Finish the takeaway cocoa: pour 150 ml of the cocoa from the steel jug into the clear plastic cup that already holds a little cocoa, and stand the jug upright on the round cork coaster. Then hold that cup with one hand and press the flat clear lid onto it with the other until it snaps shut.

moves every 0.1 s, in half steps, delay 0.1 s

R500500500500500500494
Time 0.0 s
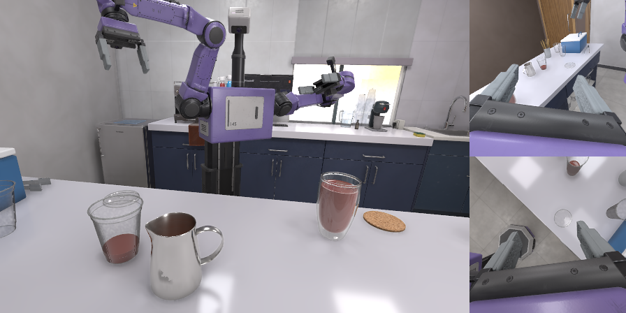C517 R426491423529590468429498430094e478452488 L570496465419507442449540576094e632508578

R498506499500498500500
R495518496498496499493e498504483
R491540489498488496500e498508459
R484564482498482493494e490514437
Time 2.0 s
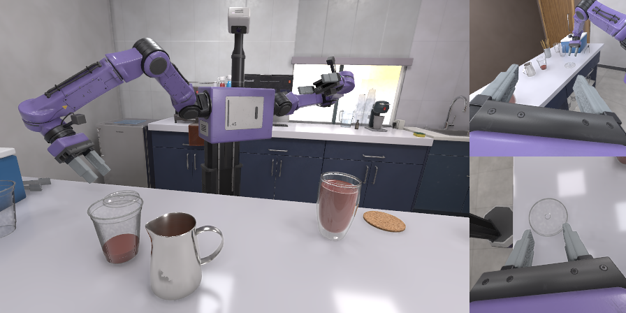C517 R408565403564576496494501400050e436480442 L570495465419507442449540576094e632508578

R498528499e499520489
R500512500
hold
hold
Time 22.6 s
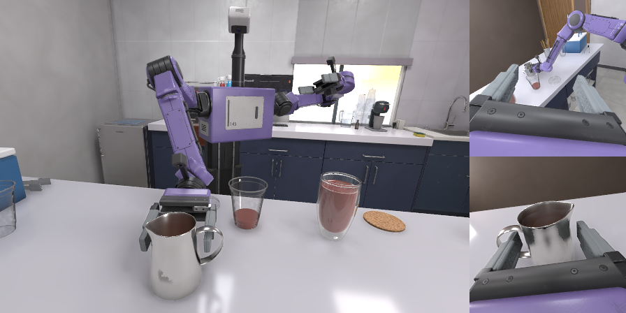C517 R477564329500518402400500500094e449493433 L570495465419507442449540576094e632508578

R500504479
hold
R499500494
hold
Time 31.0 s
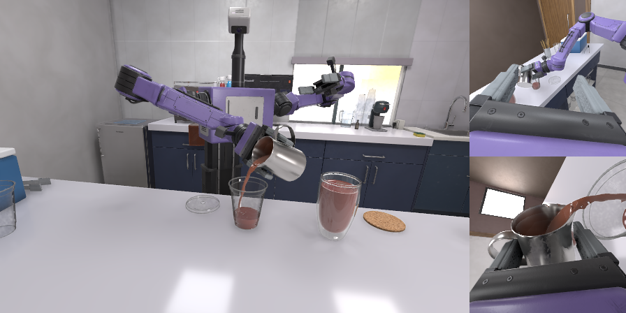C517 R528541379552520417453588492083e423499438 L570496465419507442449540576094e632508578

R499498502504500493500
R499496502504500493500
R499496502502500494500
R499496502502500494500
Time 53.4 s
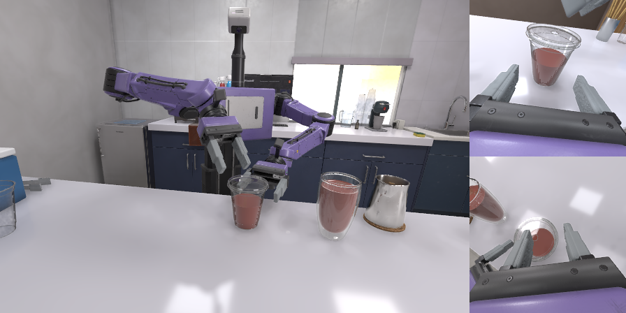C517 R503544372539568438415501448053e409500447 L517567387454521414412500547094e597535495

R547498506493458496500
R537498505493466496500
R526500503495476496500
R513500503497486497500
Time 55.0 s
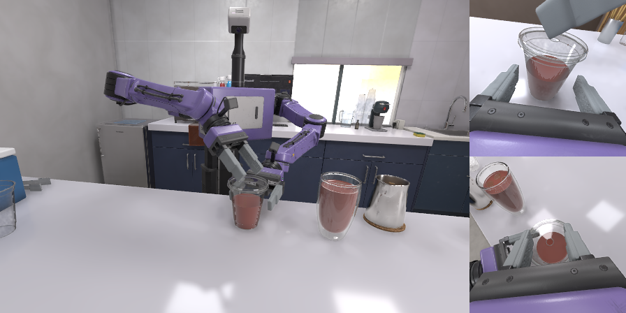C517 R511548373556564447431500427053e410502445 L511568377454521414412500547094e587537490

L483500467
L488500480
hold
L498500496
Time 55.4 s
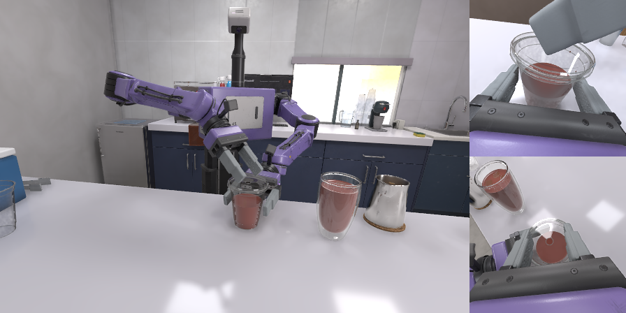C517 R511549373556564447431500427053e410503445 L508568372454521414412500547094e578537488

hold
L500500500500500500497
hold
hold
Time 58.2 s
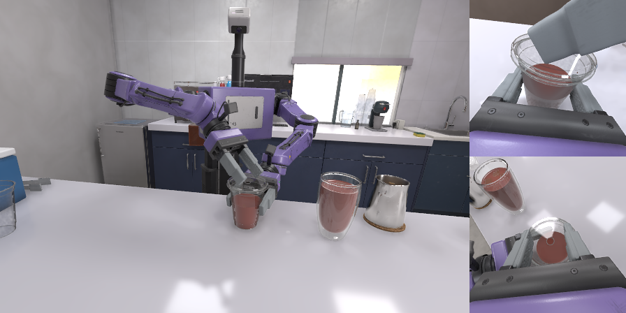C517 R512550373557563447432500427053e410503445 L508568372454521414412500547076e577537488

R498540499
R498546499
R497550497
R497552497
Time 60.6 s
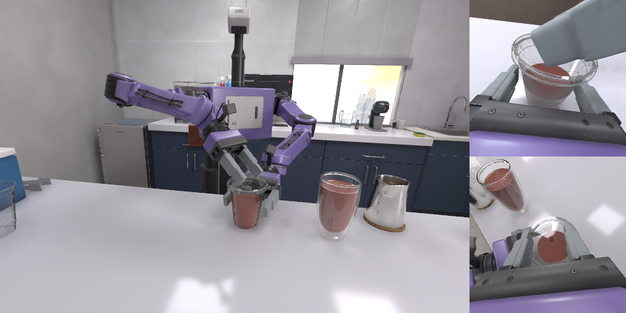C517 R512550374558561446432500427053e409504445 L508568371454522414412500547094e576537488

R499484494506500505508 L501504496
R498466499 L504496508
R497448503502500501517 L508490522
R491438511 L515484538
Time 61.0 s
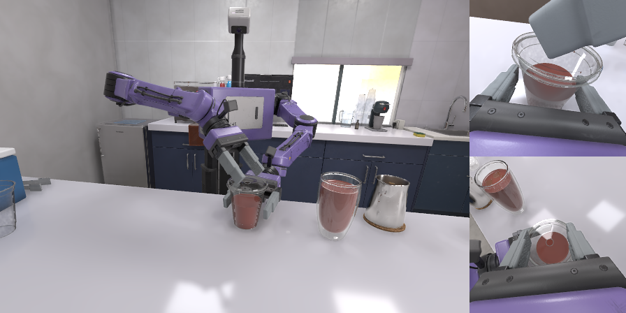C517 R511548373556564448432500427071e410503445 L508569371454521414412500547094e576538488

R485436518500500500511 L523486550
R475432524 L531486560499500502500
R470428527500500500511 L536484566
R466424531 L539478572
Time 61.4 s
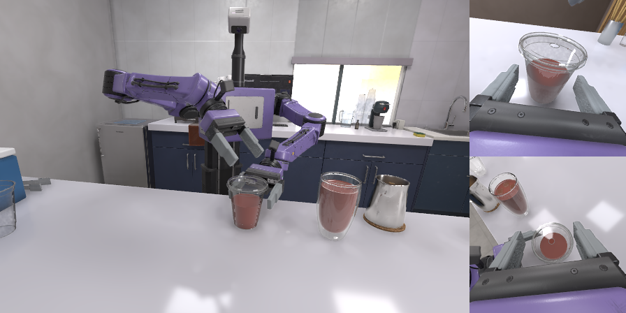C517 R509537376556564448432500427093e407501448 L512566379454521414412500547094e586535490

R465424536 L539470575
R466430534 L536466569
R470438530 L531464560
R476454522 L522468542
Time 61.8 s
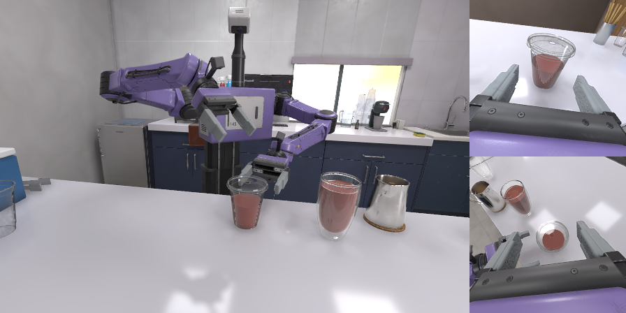C517 R503525381556564447432500427094e402502453 L518561390454521414412500547094e600532495

R483468514 L515474528
R491482508 L508484515
hold
L500498503
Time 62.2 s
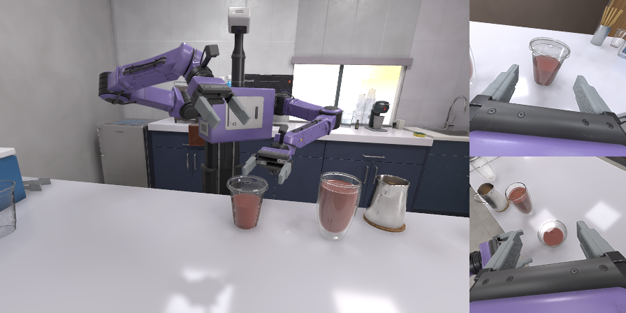C517 R500520384556564447432500427094e399503455 L521557395454521414412500547094e606528499

hold
hold
hold
hold
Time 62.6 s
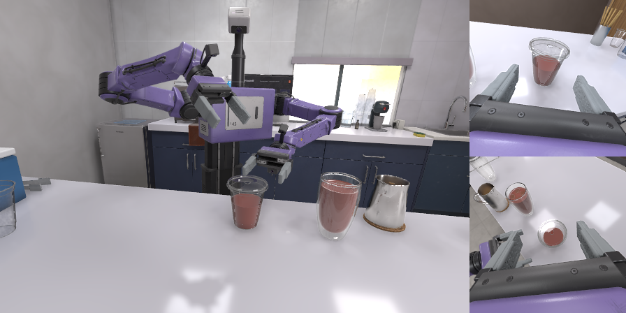C517 R500520384556564447432500427094e399503455 L521557395454521414412500547094e606528499

R500502500
hold
R501502498
hold
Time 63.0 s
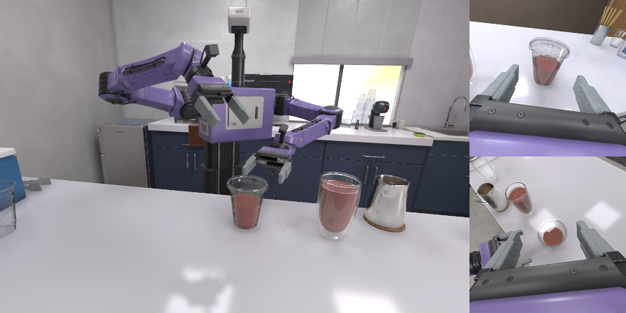C517 R500520384556564447432500427094e399503455 L521557395454521414412500547094e606528499

hold
hold
hold
hold
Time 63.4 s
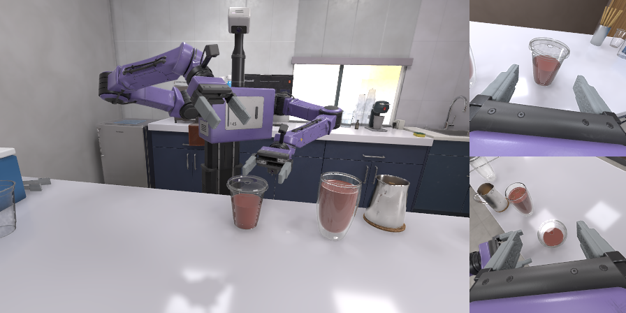C517 R500520383556564447432500427094e400503455 L521557395454521414412500547094e606528499

hold
hold
hold
hold
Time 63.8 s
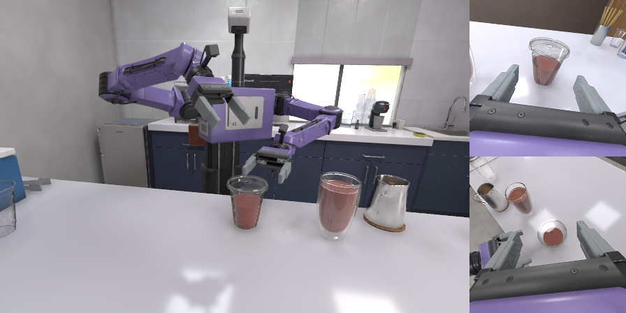C517 R500520383556564447432500427094e400503455 L521557395454521414412500547094e606528499

hold
hold
hold
hold
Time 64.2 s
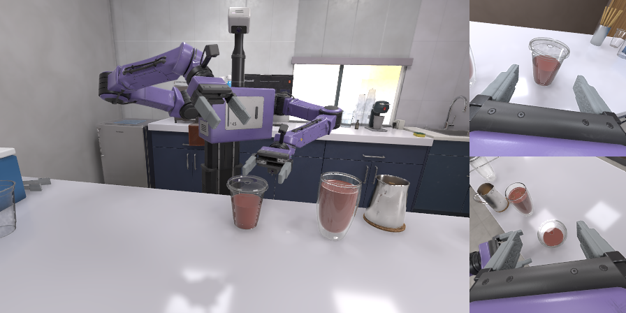C517 R500520383556564447432500427094e400503455 L521557395454521414412500547094e606528499

hold
hold
hold
hold
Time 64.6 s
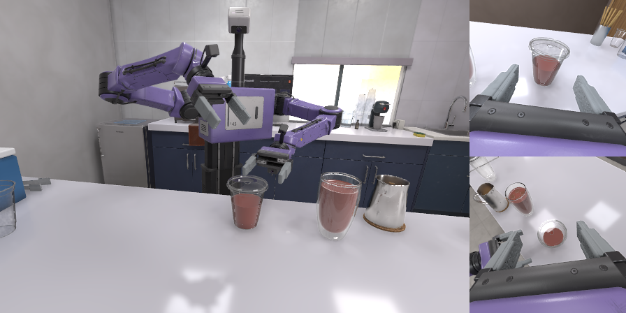C517 R500520383556564447432500427094e400503455 L521557395454521414412500547094e606528499

done
